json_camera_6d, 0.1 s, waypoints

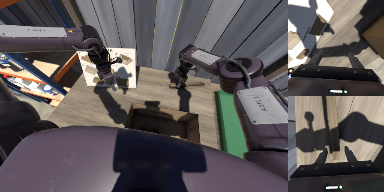R 266 -106 769, 0 50 87, 10 86 -50, 56. L -202 -76 606, 0 50 87, 46 77 -45, 84. Base. Camera 679, 0 -50 -87
{"right": {"position": [0.266, -0.106, 0.769], "rotation": [0.995, -0.088, 0.055, 0.103, 0.862, -0.497], "gripper": 0.056}, "left": {"position": [-0.202, -0.076, 0.606], "rotation": [0.890, -0.395, 0.226, 0.455, 0.771, -0.445], "gripper": 0.084}, "base": [0.000, 0.000, 0.000]}

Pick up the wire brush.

{"right": {"position": [0.266, -0.094, 0.789], "rotation": [0.995, -0.086, 0.051, 0.100, 0.865, -0.491], "gripper": 0.056}, "left": {"position": [-0.202, -0.076, 0.606], "rotation": [0.886, -0.402, 0.231, 0.464, 0.770, -0.439], "gripper": 0.084}, "base": [0.000, 0.000, 0.000]}
